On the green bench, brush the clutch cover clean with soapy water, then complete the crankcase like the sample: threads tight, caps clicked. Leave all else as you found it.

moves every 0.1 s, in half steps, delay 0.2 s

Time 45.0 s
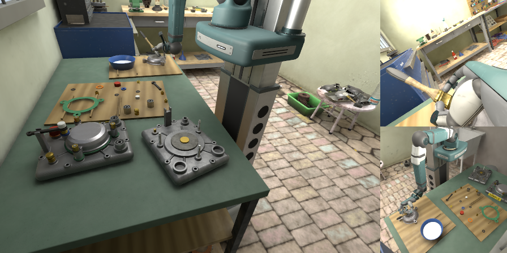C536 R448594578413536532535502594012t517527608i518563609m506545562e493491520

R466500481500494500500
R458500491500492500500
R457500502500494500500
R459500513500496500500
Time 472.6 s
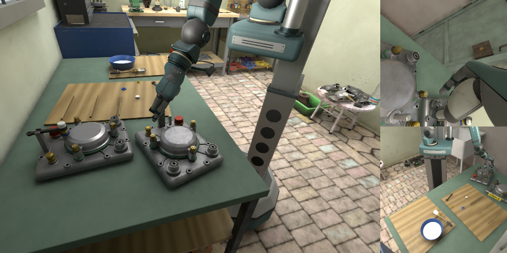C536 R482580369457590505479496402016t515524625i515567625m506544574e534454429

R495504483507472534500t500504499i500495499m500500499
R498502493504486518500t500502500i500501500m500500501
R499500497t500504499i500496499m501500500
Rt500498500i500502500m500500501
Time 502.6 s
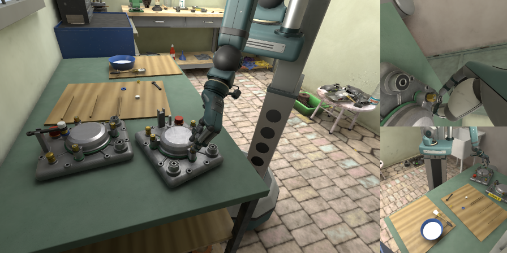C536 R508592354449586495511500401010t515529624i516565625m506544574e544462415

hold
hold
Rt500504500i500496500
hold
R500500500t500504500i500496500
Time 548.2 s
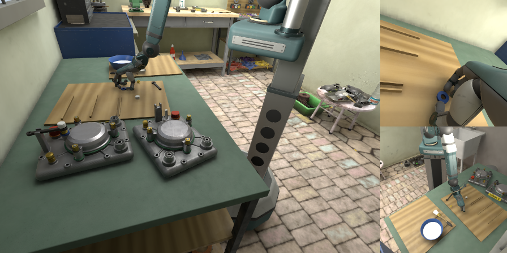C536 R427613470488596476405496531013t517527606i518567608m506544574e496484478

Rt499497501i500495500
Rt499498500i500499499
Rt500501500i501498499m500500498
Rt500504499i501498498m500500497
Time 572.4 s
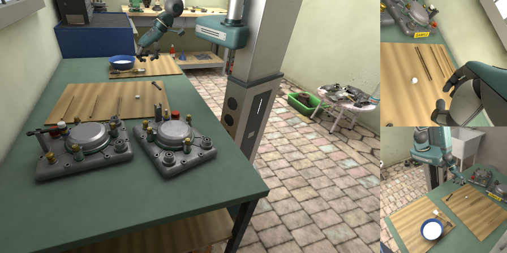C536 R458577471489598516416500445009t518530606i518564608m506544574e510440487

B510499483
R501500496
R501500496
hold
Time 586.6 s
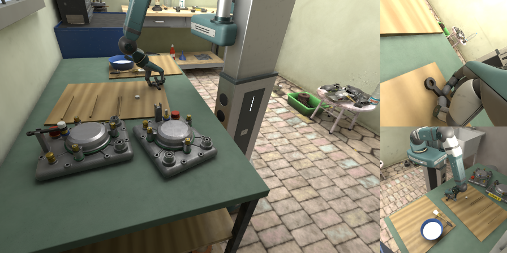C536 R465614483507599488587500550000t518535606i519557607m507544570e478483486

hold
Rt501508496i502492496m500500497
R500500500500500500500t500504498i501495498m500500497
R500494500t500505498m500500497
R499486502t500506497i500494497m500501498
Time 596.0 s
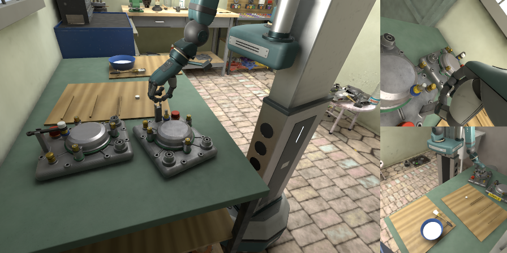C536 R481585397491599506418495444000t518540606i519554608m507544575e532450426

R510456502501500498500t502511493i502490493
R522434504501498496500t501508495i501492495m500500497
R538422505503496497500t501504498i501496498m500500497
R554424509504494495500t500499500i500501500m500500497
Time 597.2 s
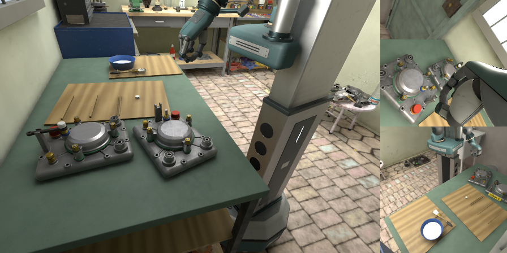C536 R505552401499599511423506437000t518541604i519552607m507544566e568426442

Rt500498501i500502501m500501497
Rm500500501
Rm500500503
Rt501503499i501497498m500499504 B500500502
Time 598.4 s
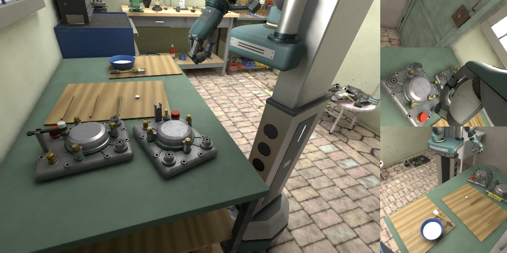C536 R511550392499599512430507429000t517540605i519553607m507544563e571425442

Rt502508496i502492496 B500500562
Rt502511494i502489494m500501500 B500500567
Rt501508496i500493496m500500497 B500500571
Rt500503499i499498499m500500497 B500500576
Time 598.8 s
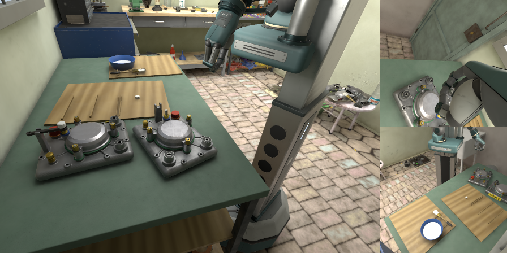C536 R521550379497599511443507418000t518542604i521552607m507544566e571425438

Rt501498501i500502501m500500497 B500500580
Ri500502500m500501500 B500500583
Rt500498500i500501500m500500502 B500500585
Rt500500499i500499499m500499504 B500500587
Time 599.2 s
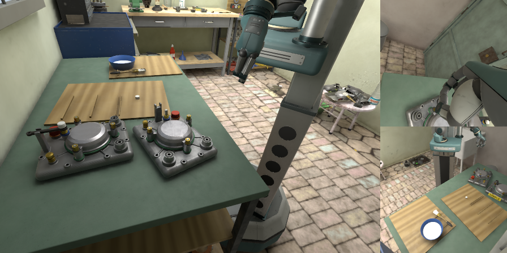C536 R536550364494599510462507408000t517541605i520553607m507545563e573425433

Rt501506497i501494497 B500500588
Rt502511494i502490494m500500501 B500500589
Rm500501498 B500500590
Rt501505497i502495497m500500497 B500500589
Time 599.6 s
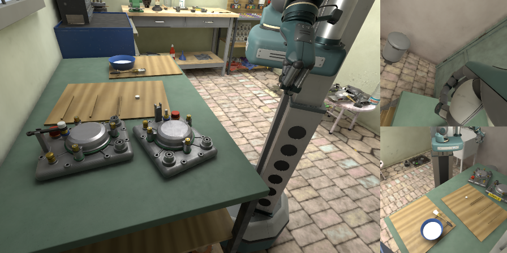C536 R558550351492599509486507401000t518541604i520552607m507544567e576425427

Rt501500500i501500500m500500497 B500500588
Rt500498501i500502501m500501498 B500500586
Rm500500501 B500500583
Rm500500503 B500500580
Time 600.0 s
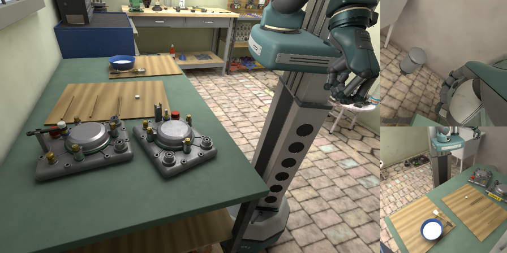C536 R582550345490599506512507401000t518541604i521552607m507544563e580425422

Rt500503498i500497498m500499504 B500500576
Rt501508496i502492495 B500500572
Rt501511494i502489494m500500499 B500500568
Rt501507496i500493496m500500497 B500500563
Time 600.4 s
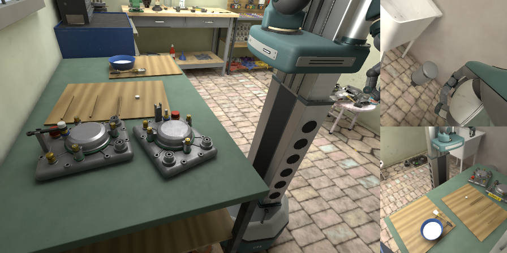C536 R604550344489599504534507406000t518541604i520553607m507544566e585425419

Rt500502499i498498499 B500500556
Rt501498501i499502501m500500497 B500500550
Rm500501499 B500500544
Rm500500502 B500500538
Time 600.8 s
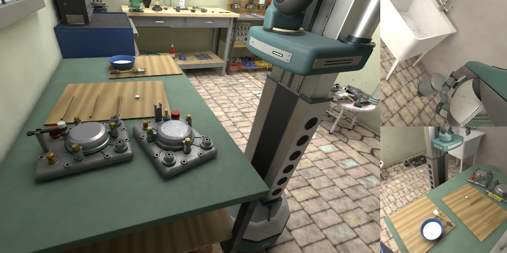C536 R621550347488599502550507414000t517542604i520552607m507544564e589425418

R500500500m500500504 B500500531
Rt500505497i501495497 B500500523
Rt501510494i502491494m500500501 B500500516
R498500499i502491494m500500498 B500500509
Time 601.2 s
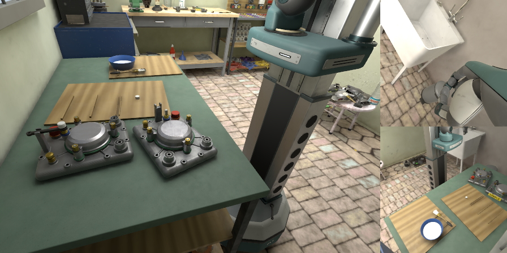C536 R631550350488599501558507419000t518540605i519553607m507544566e592425417

Rt501504498i501496498m500500497
Rt501499500i501500500
Rt500497501i500502501m500501498
Ri500502501m500500501
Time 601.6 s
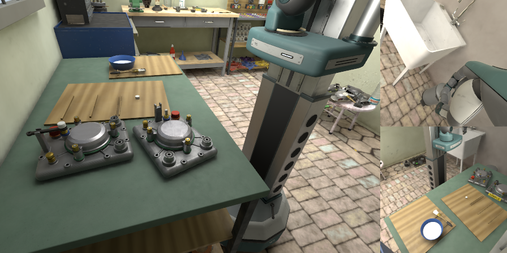C536 R633550351488599500560507421000t517542604i519552606m507544564e593425417

Rm500500502
Rt501505498i501496498m500499504
Rt502510495i502491494m500500502
Rt502511494i502490493m500500499
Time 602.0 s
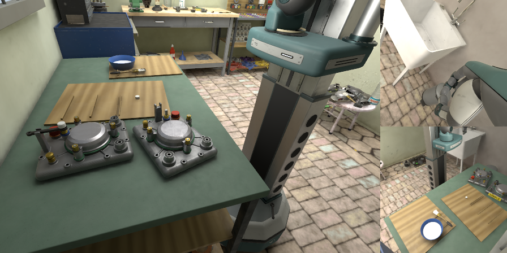C536 R633550351488599500560507420000t517539605i520554607m507544565e593425417

Rt501508496i501493496m500500497
Rt500503498i501497498
Rt500498501i500501501m500500497
R500504500i500502501m500501499
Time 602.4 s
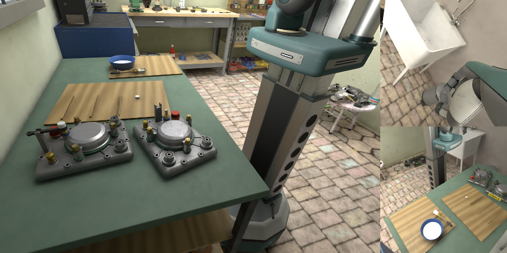C536 R633550351488599500560507420000t517542604i519552606m507544564e593425417

R500512500t500498501m500500502e500512500
R500522500t501501499i501499499m500500504e499524502
R500530500t501507497i501493496e499532504
R500536500t502511494i502489493m499500500e499538502
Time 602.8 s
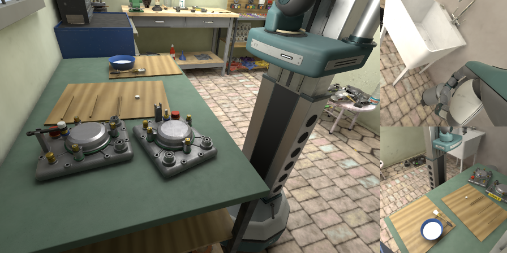C536 R633552351488599500560507420000t517540605i519554607m507544564e593426416

R500546500t501508496i501492495m500500497e501544498
R500554500t501503498i501497498e505548493
R500554500t500498501i500501501m500500497e505546493
R499550502i499502501m500501499e502546494
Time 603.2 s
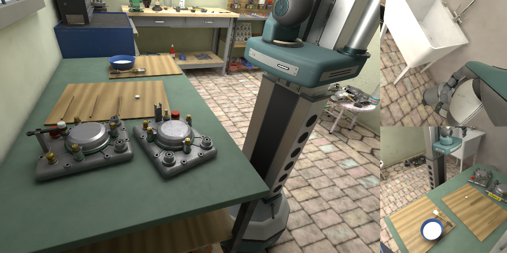C536 R633561351488599500560507420000t518542604i520552606m507544564e593433416

R499544502t500498501m500500502e500544500
R500542500m500500504e500542500
R500540500t501503499i501497498m500499504e499542502
R500542500t501508496i501492495e500542500
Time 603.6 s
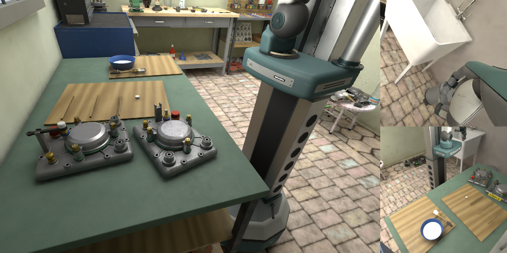C536 R633571351488599500560507420000t518540605i519554607m507545564e594443415

R500542500t502511494i502489494m500500499e499542502
R500544500t501507496i501493496m500500497e500544500
R500542500t501503499i501497499e499544502
R499544502t500499500i500501500m500500497e500544500
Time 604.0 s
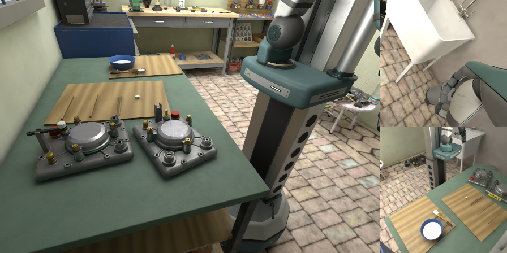C536 R633580351488599500560507420000t518541605i519552607m507544566e594452415

R500542500m500501499e499544502
R500544500m500500502e500544500
R500542500t500503499i500497499m500500504e499544502
R497544501t501508496i502493496e500544500
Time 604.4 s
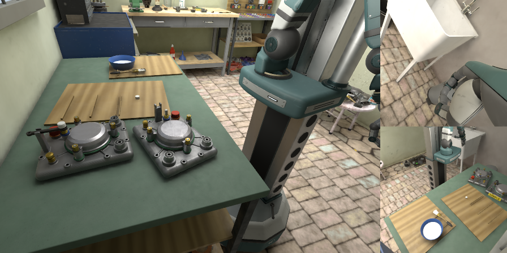C536 R633589351488599500560507420000t518540605i519553607m507544563e594461415

R500542500t502512494i503489494m500501500e499544502
R500542500t501508495i501492495m500500497e499544502
R500542500t501503499i500497499m500500497e499544502
R500546500t500498501i500501501m500500497e501544498
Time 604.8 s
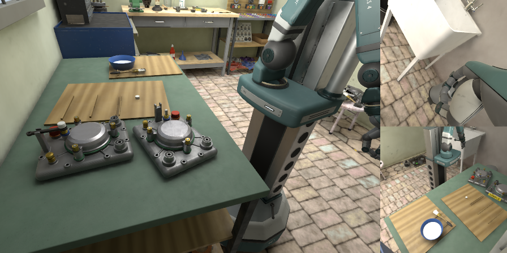C536 R633598351488599500560507420000t517542605i519551607m507545566e594470415

R500544500i500502500m500500499e500544500
R500544500m500500502e500544500
R500542500t500501499i500499499m500499504e499542502
R500544500t501506496i501494496e500544500
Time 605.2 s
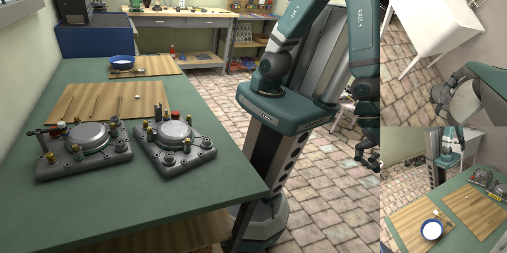C536 R633607351488599500560507420000t517540605i520553607m507545563e594479415

R500544500t502511493i502489493m500500501e499544502
R499542502t502509495i502492495m500501498e499544504
R499534502t501505498i501496498m500500497e495542509
R500526500t501500500i501500500m500500497e494536511
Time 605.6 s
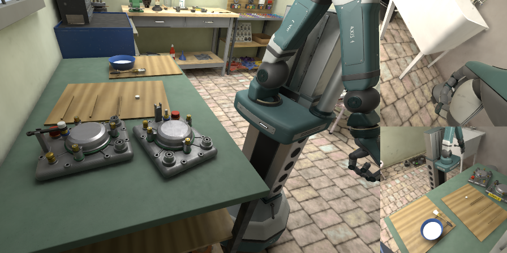C536 R633616351488599500560507420000t517541604i519552606m507544566e594488415

R500518500t501499500m500501498e496524505
R500510500m500500501e500512500
Rm500500503
Rt501503499i500497499m500499504
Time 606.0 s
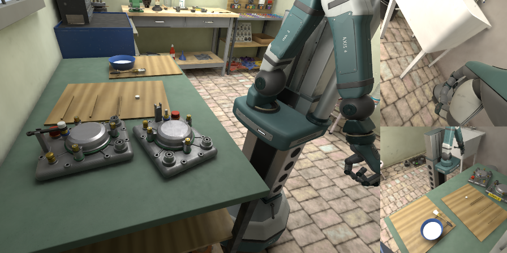C536 R633621351488599500560507420000t517540605i520553607m507545563e593496417

Rt501508496i501493496
Rt502511494i502490494m500500499
Rt501506497i500495497m500500497
R497512503505508498500t500501500i499500500
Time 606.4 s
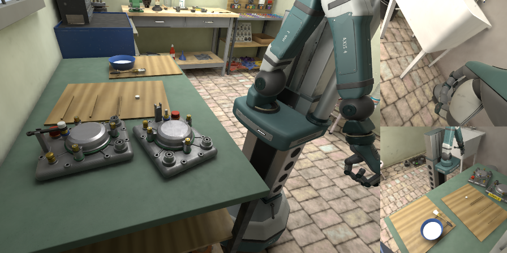C536 R633621351488599500560507420000t518541604i521551606m507544567e593496417

R495530507512518496500t500499501i500501501m500501498
R493556514522534491500t500498501i500501501m500501500
R490580522532550488500m500500502
R486596527536562488500t501500499i501500499m500499503
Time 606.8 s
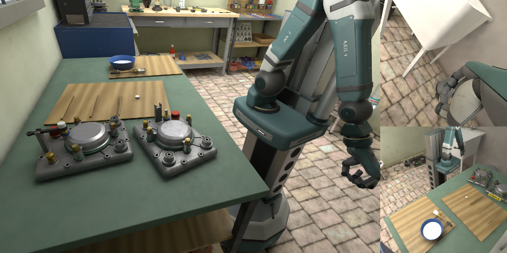C536 R632625352491599507553511416000t517541605i519553607m507544563e594497415

R484600526538566490500t501506497i501495497m500499503
R484600528537568492500t502511494i502491494m500500501
R485602531536570494500i502491494m500501498
R485602531533570497500t501505497i501495497m500500497
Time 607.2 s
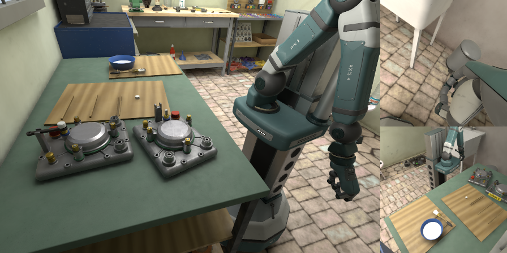C536 R631645358508594533516531406000t517541604i520552607m507544567e602504399

R485602531532570501500t501500500i501500500m500500497
R485602531530572505500t500498501i500501501m500501498
R484602533530572506500i500502501m500501501
R485602535526572509500i500501500m500500503
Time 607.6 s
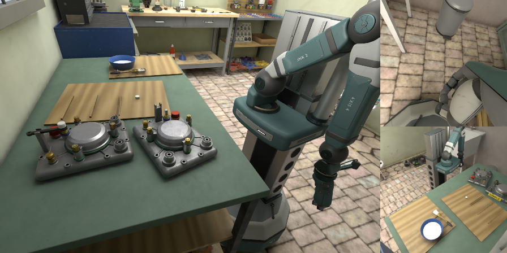C536 R629666365529584545471553420000t517541604i520552607m507544564e610518382

R486602540525570513500t501503498i501497498m500499504
R487600542524568517500t502508495i502492495m500499502
R489598543520568520500t502511494i502490494m500500499
R491596543516566525500t501507496i500493496m500500497
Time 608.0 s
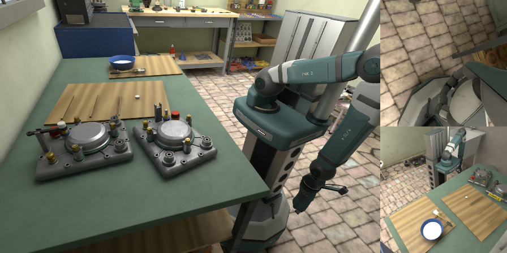C536 R626687373545579542434561456000t517541604i520552607m507544566e618537370

R490596545516562527500t501502499i499498499
R493596544513558530500t501498501i500502501m500500497
R493594544509556533500t500498501m500501499
R493594544506554536500m500500502
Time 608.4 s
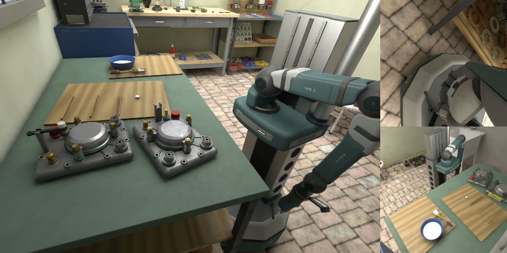C536 R624707381547583530413550499000t517541604i521552606m507544564e626558364

R491592543503550539500t500502499i500498499m500500504
R492576535500540534500t501508496i501493496
R493554525499528525500t502511493i502490493m499500500
R497530514499516515500t501507496i501493496m500500497
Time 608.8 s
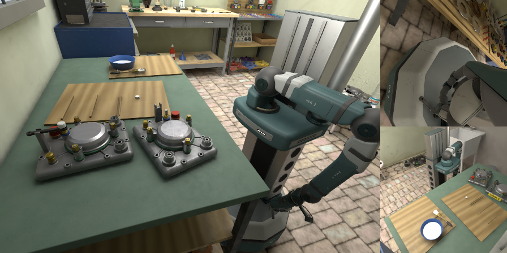C536 R622727390533592519410526534000t517540605i520553607m507544566e635579367

Rt501502499i500498499
R500502500t500498501i499502501m500500497
Rt500498501i497503501m500501500
Rm500500502
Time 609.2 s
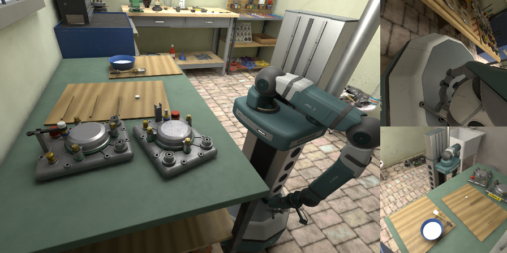C536 R621732392526595515411518543000t517542604i522552606m507544564e638588371

Rt500497503i499503504
Rt500489511i497515514m500499503
Rt500472519i495535519m500499505
Rt499455515i497542512m500500506
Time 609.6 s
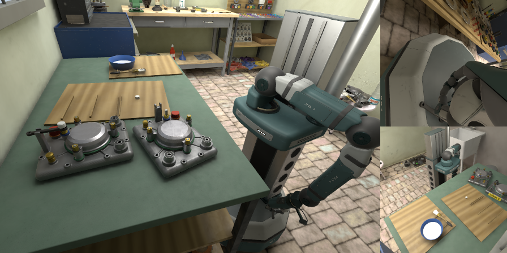C536 R621732392526595515411518543000t517539607i519556610m507544565e638588371

Rt499462507i499535501m500500506
Rt499476500m500500505
Rt498490499i500508498
Rt499495499
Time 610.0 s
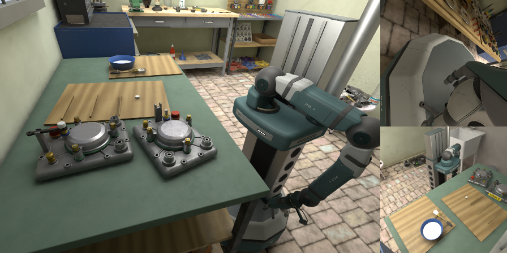C536 R621732392526595515411518543063t517495624i515601625m507544572e638588370

hold
hold
R502502501504496501500t500511501i500489502
R503504503508494503500i500488502
R505504504509490503500t500514501i500487501
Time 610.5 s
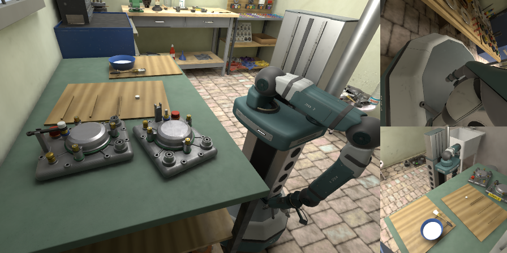C536 R621732392526595516411518543072t515488623i515606624m507543574e638588370

R505506504512490502500t500512500i500489500
R505506504512488502500t500512500i500489500
R508506503512490502500t500513500i500489500
R507506505513490505500t500512500i500489500
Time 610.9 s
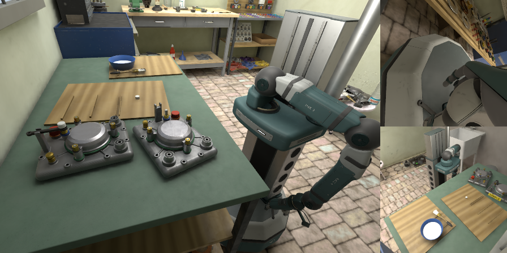C536 R622734393523594524408513538046t515505625i515588626m507543574e638590371

R507506505514490503500t500510500i500489500
R507506505512488502500t500509500i500488500
R508506503512490502500t500509500i500494500
R505508504514490503500t500507500i500494500
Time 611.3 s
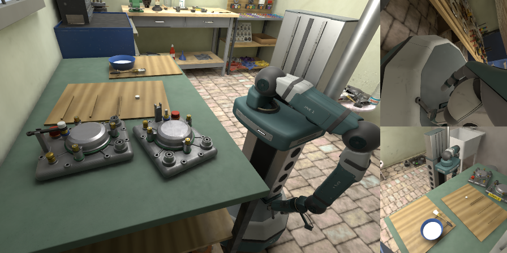C536 R623735394519592534405508531025t515519625i515574626m507543574e639594373

R505508504514490503500t500504499i500493499
R505508504514490503500t500502500i500497500
R507506505514490503500t500507498i501493498m500500499
R505506504512490502500t500501500i500501500m499500500
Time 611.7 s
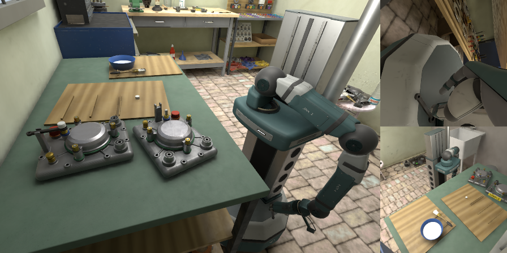C536 R624736396514589544403503525013t515526624i515566625m507543574e639598374

R505504504508492501500
R502502501504496499500m500500501
hold
hold
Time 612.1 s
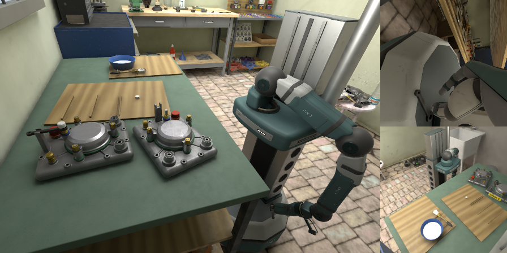C536 R625737397510585552402500519011t515528624i516565625m506543574e640602376

R500500500
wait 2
R500498500e503498497
Re504498495
Re505500493
Re506498494
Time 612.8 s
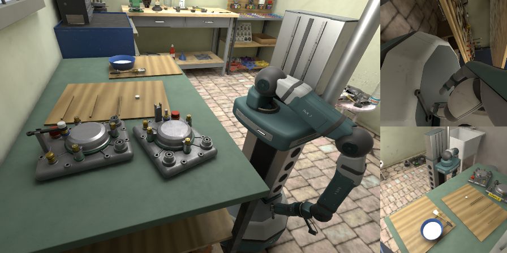C536 R625737396510585552402500519012t515528624i516566625m506543575e640603376

Re506500494
Re506498496
Re504500495
Re504500495
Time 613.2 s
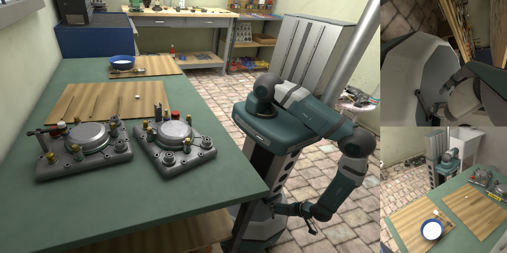C536 R625737397510585552402500519012t515528624i516566625m506543575e641602375

Re504500495
Re503500497
R500500500e503500497
Re503502499
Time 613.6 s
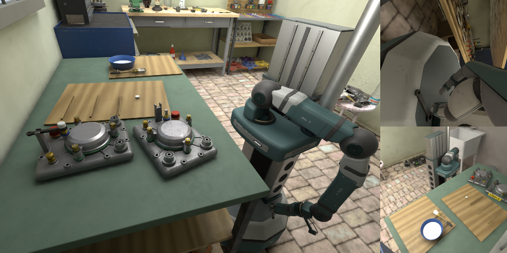C536 R625737396510585552402500519012t515528624i516566625m506543575e642602374

Re503502499
R500500500e501502498
Re501504498
hold
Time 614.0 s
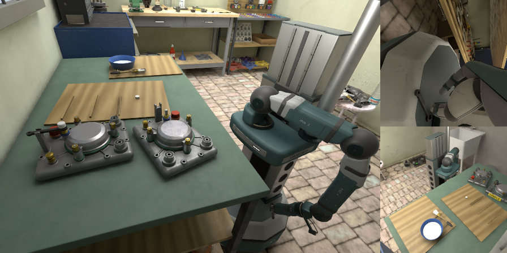C536 R625737396510585552402500519012t515528624i516566625m506543575e642602374

hold
hold
R500502500
R500510500499500502500
R500520500501502503500
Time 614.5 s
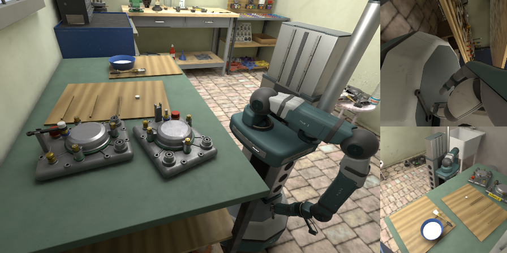C536 R625737396510585552402500519012t515528624i516566625m506543575e642602374

R500530500501502504500
R500534500499502504500
R499532502499502504500
R500524500
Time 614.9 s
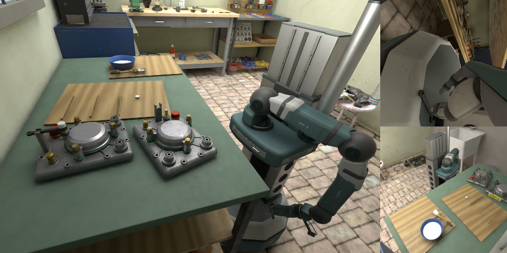C536 R625740396509585552402498520012t515528624i516566625m506543575e642607374

R500516500
R500510500
hold
R500502500
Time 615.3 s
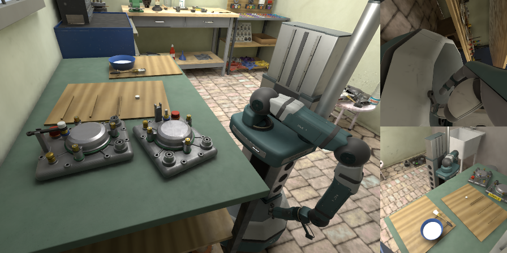C536 R625746397508585552402497520012t515528624i516566625m506543575e642612375

hold
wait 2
R500502500e501502498
R500504500
hold
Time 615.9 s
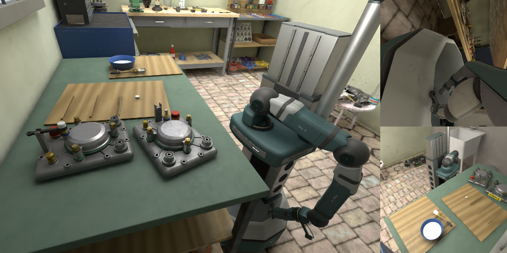C536 R625746397508585552402497520012t515528624i516566625m506543575e642613375

hold
hold
Rt500503500i500497500
Rt500505500i500496500
Ri500496500
